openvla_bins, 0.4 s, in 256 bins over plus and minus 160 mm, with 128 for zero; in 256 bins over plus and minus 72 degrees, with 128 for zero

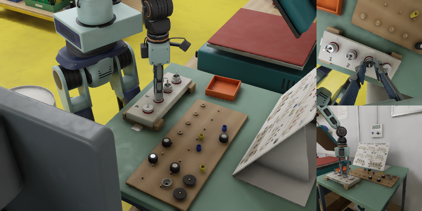R 0 -49 1210, 1 80 61, 12 60 -79, 25. Base. Camera 771, -1 -79 -61

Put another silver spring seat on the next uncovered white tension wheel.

128 129 128 128 128 128 65 128 128 128
